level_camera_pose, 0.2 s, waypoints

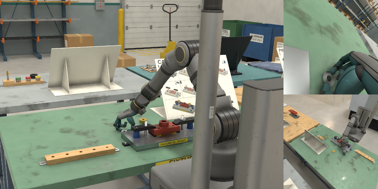R -63 580 1425, 0 100 0, -96 0 28, 12, tips 14 21 91, 14 56 91, 5 37 59. Base. Camera 578, 1 28 96, 100 -2 0
R484645606500600500404500528012t500500500i500500500m500500500 B500500500

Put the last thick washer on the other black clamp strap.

R484642606500600500404500528000t500504499i501496499m500500497
